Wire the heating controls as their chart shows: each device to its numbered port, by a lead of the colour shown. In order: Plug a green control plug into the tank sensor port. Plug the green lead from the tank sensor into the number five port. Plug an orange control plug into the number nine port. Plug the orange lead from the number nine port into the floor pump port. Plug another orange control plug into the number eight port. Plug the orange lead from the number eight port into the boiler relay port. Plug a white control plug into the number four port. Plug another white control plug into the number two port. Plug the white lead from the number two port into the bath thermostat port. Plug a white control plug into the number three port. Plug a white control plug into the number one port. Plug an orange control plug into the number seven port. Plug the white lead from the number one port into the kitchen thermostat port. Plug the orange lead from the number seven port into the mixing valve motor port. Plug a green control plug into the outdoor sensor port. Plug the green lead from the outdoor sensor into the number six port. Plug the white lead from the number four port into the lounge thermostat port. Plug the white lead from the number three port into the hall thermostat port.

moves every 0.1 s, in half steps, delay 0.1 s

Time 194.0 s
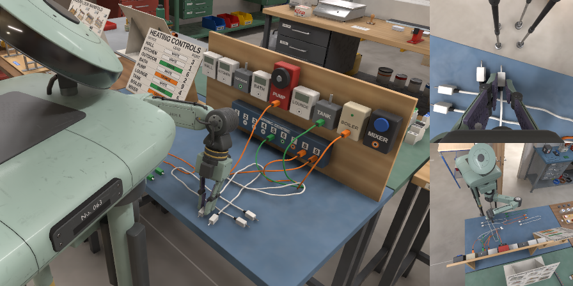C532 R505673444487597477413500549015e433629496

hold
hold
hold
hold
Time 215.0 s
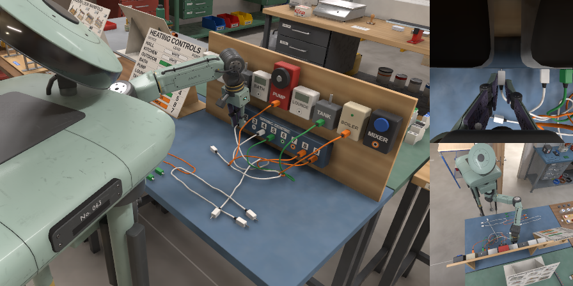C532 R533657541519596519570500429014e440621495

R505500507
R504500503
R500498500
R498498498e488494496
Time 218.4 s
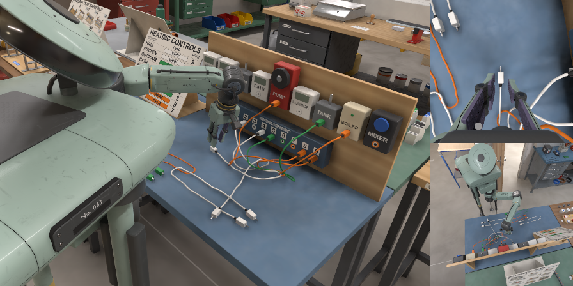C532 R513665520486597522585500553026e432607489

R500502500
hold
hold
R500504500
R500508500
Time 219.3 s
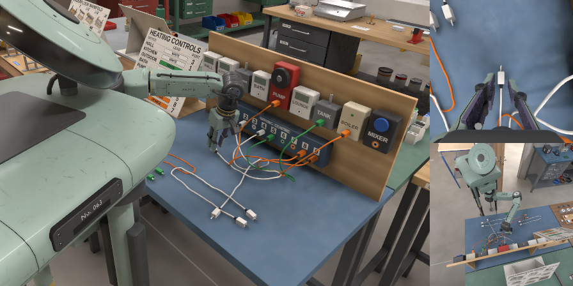C532 R512669519486597522585500553026e432609490

R500520500e500500500
R500516500
hold
R500502500
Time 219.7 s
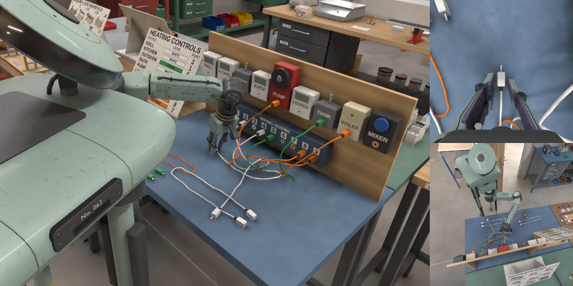C532 R512673519486597522585500553026e432610490

R500502500500500500474
hold
hold
hold
hold
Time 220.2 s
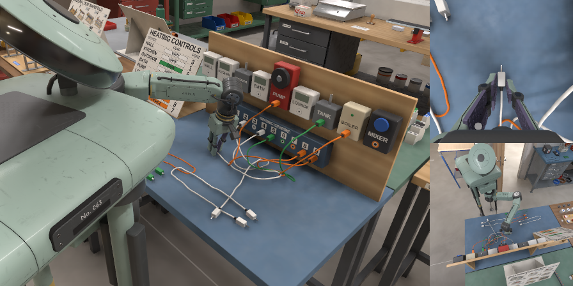C532 R512673519486597522585500553015e432610490

hold
hold
hold
hold
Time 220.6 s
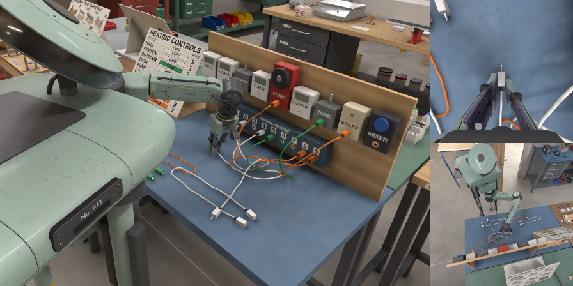C532 R512673519486597522585500553014e432610490

hold
R500490502
R502472502
R501442504
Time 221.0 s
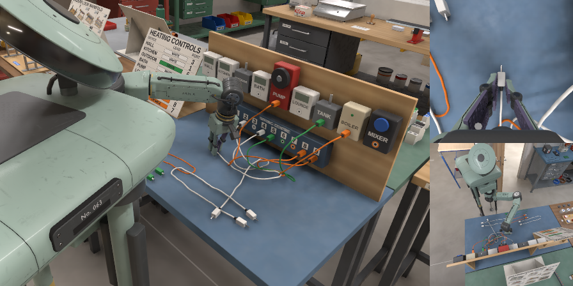C532 R512673519486597522585500553014e432610490

R503416508500502500500
R503400510500512500500
R507396509500524500500e509486495
R515408510500544502500e508498501
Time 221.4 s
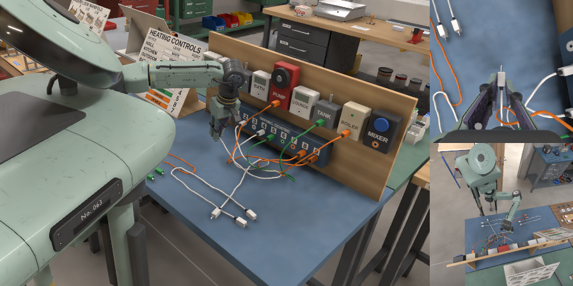C532 R513656521488597522587500550014e433605488

R523424511500562502500e510498501
R533432513500570500500e512494500
R539438511500572500500
R543444512502570500500
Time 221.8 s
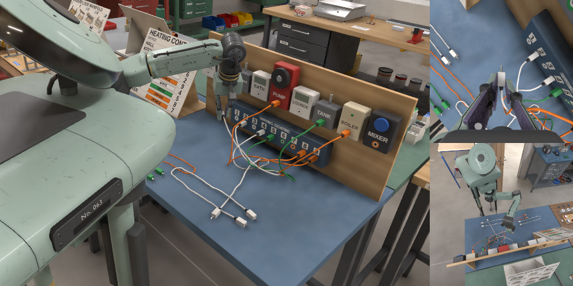C532 R518638523497597525599500512014e435604488

R543448512502572500500
R543456512500572500500e527504506
R541464512500570500500e527506506
R537478509500562498500e525508508
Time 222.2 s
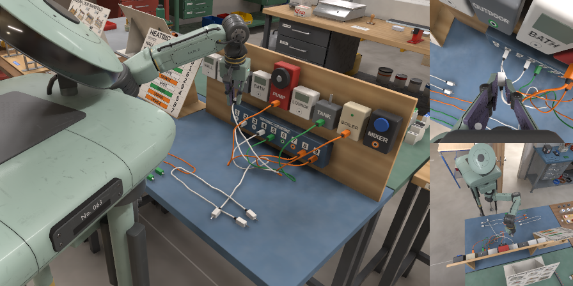C532 R527627526510597523592500460014e441605489

R535490509500554498500e525512508
R529500510502534500500
R525504508502512500500
R517504506
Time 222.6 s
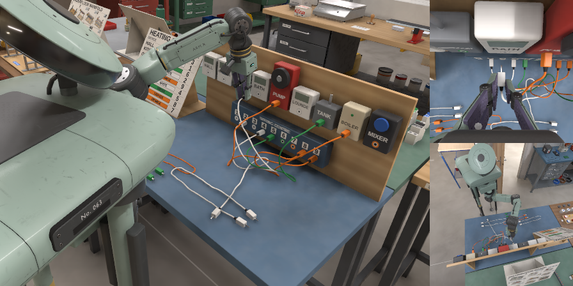C532 R534624528518597518570500429014e447607491

R511504506
R506502503
R504500501
hold
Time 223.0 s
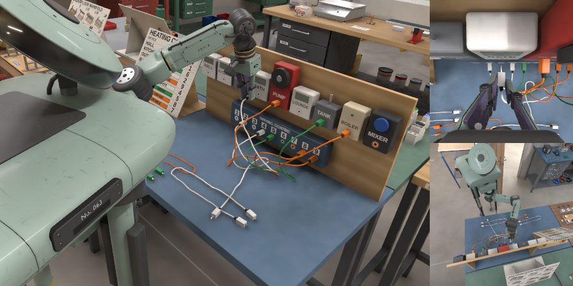C532 R537625529518597518570500429014e449607491

hold
hold
R502500502
R506500503
R507500507
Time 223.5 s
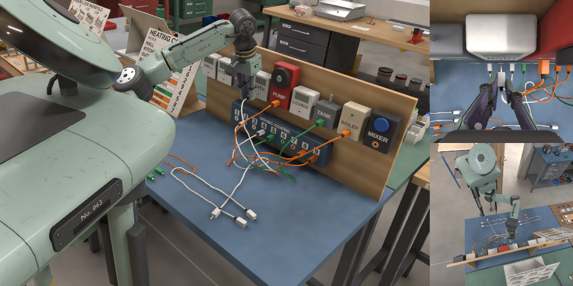C532 R537625529519597518570500429014e450607491

R509498509
R510498512
R513500510
R512500512
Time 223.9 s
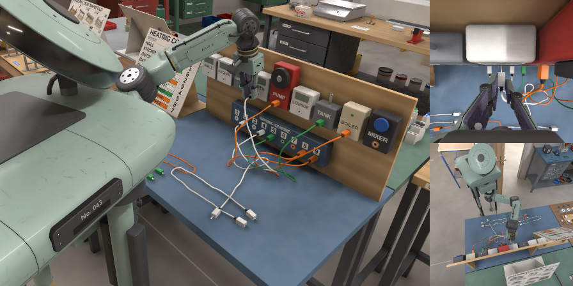C532 R539625531518597518570500429014e453607491

R514500512500502500500
R516500514
R516500512
R514500512
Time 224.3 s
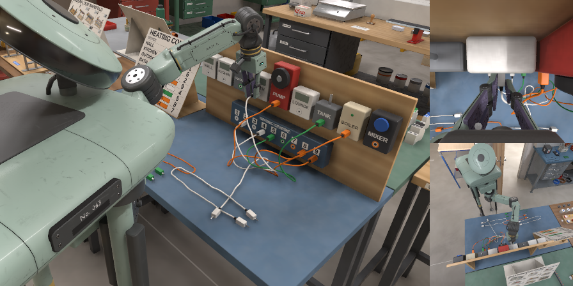C532 R541625533517597517570500428014e457607491

hold
R509500507
R506500503
R504500501
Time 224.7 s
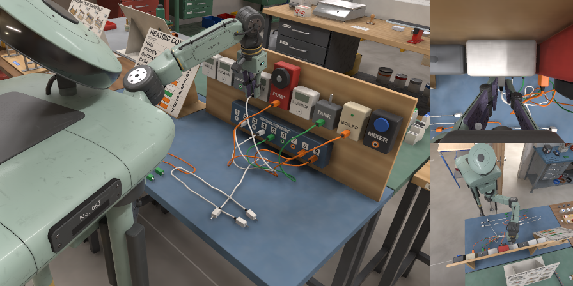C532 R542625534517597517570500428014e458607491

R500500498
hold
hold
hold
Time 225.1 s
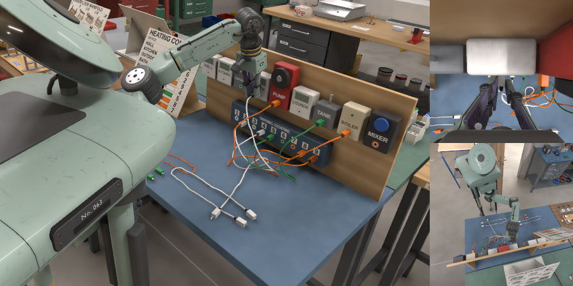C532 R541625534518597518570500428014e456607491

R502500498500500498500
R504500501
R506500503
R509500507
R513500510
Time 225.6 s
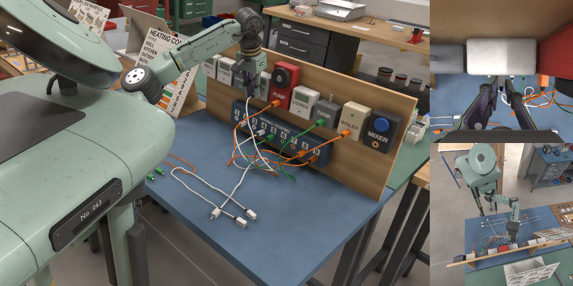C532 R542625534518597518570500429014e457607491

hold
hold
R509502507
R507502505
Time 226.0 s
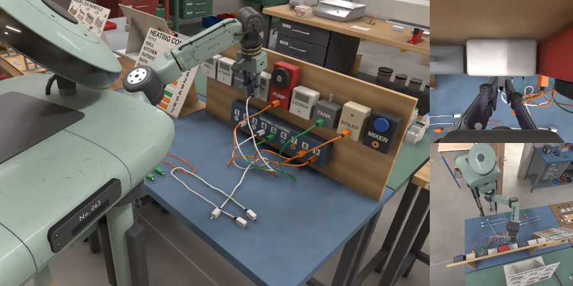C532 R542625534517597517570500429014e458607491

R504502501e488496498
R502502498
R500500498
hold
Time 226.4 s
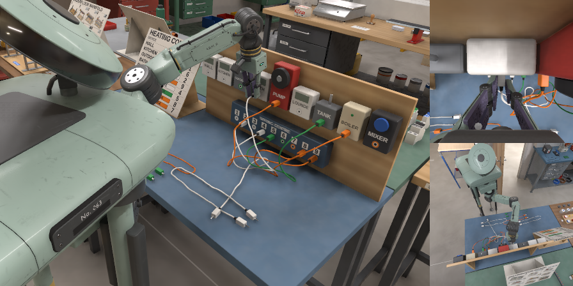C532 R542625534518597518570500429014e456607491

hold
R502500498500502500515
R502500498500502500512
hold
hold
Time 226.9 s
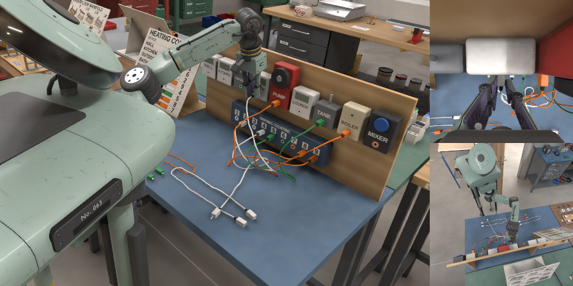C532 R542625533519597518570500428018e456607491

hold
hold
R498498500
R496498497
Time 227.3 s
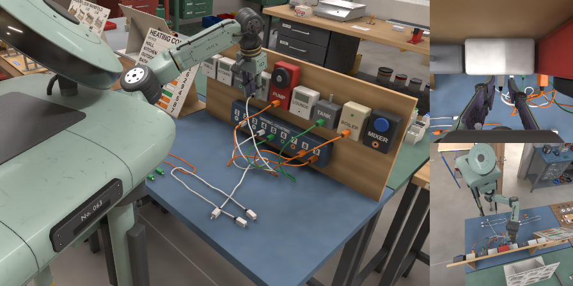C532 R542625533519597518570500428026e456607491

R488488488
R473476474500502500500
R465470459500512500500
R463474446500526500500
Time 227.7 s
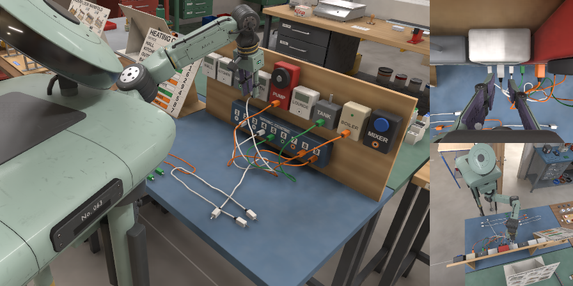C532 R538621529519596518568500427026e453606490

R466484437498534502500e454500498
R474496428498538502500e458504500
R479504422498538502500e463514503
R481508421498540502500e469520504
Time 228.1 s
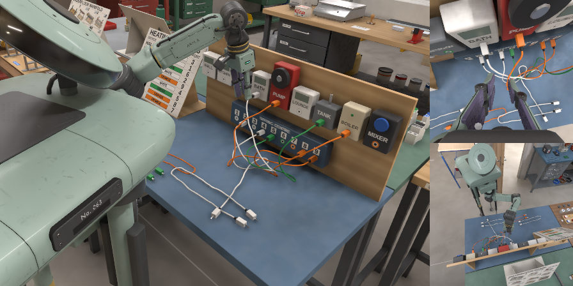C532 R532619515523596513549500413026e443606490

R481510419498540502500e475522505
R481510419498540502500e479520505
R483510419498540502500e481518505
R483510419498542500500e474504496
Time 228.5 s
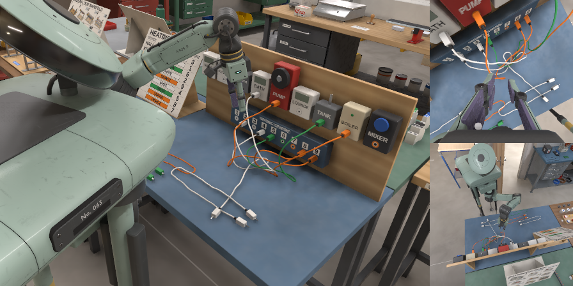C532 R528621498525597506522501402026e437610491

R485512421498540500500e475496492
R487518419498540502500e486504498
R495528421498540502500
R503540424498540502500
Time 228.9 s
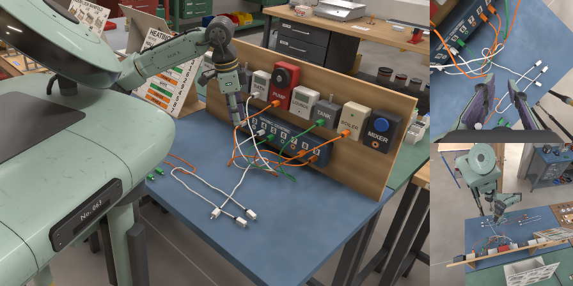C532 R525624481525597499492501400026e432610490

R512546431498540502500
R517550434498540502500e517514508
R519552438500540500500e512500502
R517552440500538500500e519512507
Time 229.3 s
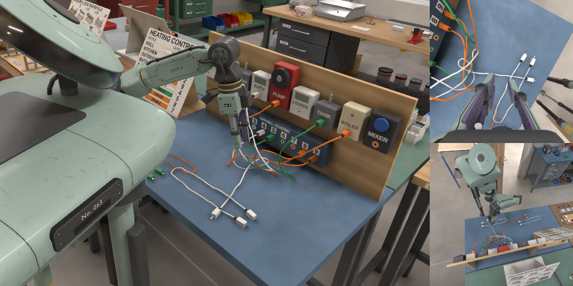C532 R527634466523597491464500407026e435616493

R518554440498538500500e535526513
R518554442498538502500
R518554442500540500500
R518558442500540500500
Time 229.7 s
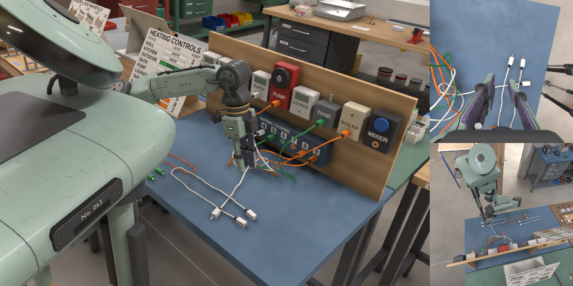C532 R531645453519597485439500421026e441620495

R517560450500534500500
R515558462500524500500e529530508
R511552477500514500500e518522504
R508544489e508518503
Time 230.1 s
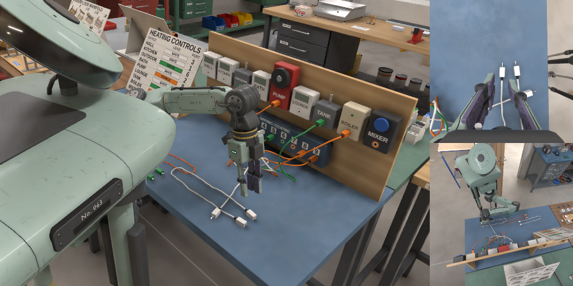C532 R535658444515597482423500436026e451627497

R505536493
R503526496
R502518498
hold
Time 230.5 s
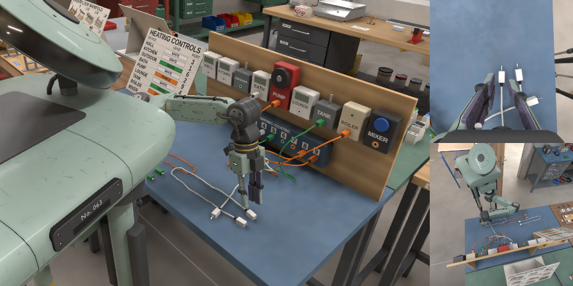C532 R536665442515597481422500437026e452631498

R500502500
hold
hold
R500504500
R498508498498502500500
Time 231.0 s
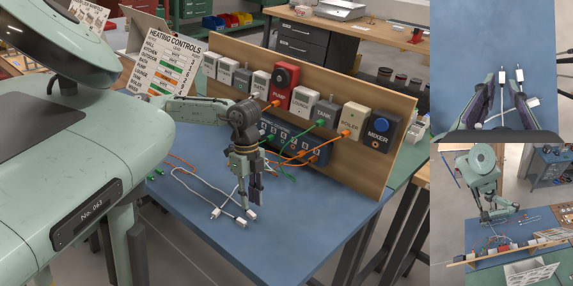C532 R536666442515597481422500437026e452631498

R498514498498502498500
R498520500498500498500
R498524500
R500524500498500500500
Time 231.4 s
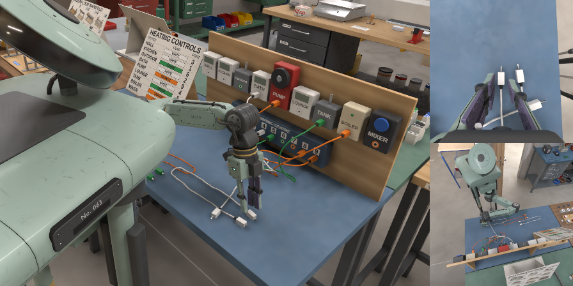C532 R535669442516597480422500437026e451634498

R500520500
R500516502
hold
hold
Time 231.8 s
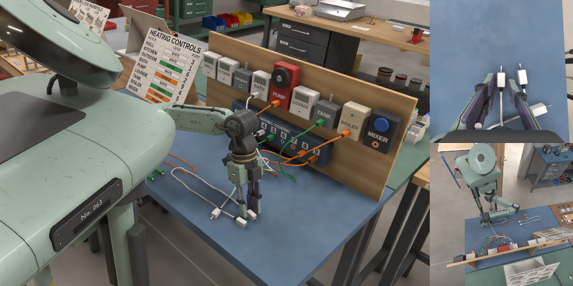C532 R535673442516597479422500438026e450637499

R500502500500500500474
hold
hold
R498502500
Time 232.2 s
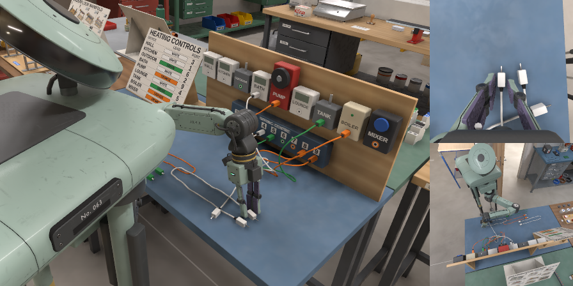C532 R535673442516597480422500438020e450637499

hold
hold
hold
hold
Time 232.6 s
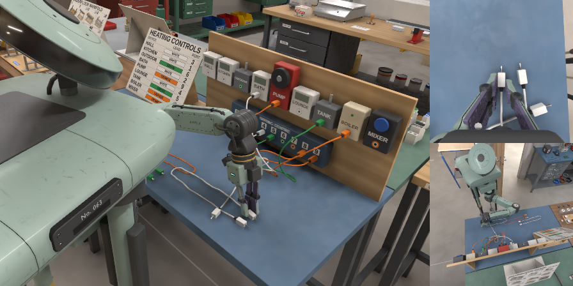C532 R535673442516597480422500438014e450637499

hold
hold
R497490504
R495474509e490482499
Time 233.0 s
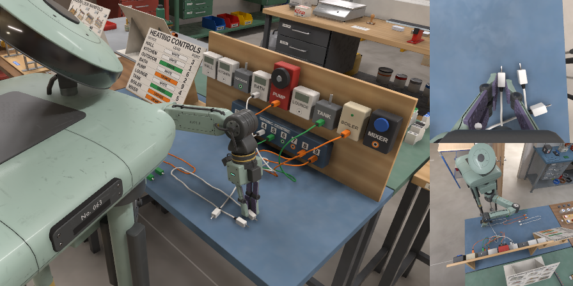C532 R535673442516597480422500438014e450637499

R487446518500494502500
R480428527497486504500
R474432541495476503500
R468450552493468505500
